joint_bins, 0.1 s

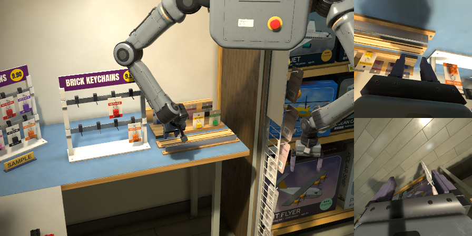R joints -46 26 -23 102 0 -50 34, 49 -240 27, 0 0 -100, 0 100 0, 94. L joints 8 53 -109 97 65 -51 80, 176 356 76, 54 28 -79, -47 88 0, 41. Torso joints 674. Base. Camera -1506 30 992, 89 16 -44, 17 -99 -1

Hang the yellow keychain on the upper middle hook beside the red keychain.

128 128 128 128 128 128 128 255 131 122 135 126 119 122 128 110 128 128 128 128
